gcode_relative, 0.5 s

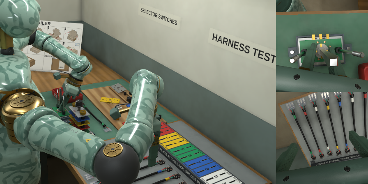R 381 -321 188, 0 0 -100, 0 100 0, 110. L 337 305 45, -44 8 -89, 21 98 -1, 25. Base. Camera -77 -1044 764, 47 78 -41, 87 -49 6

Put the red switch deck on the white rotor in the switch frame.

T2 G91 G1 X1.5 Y0.2 Z71.3 A0.0 B-0.1 C-0.5 S24.7
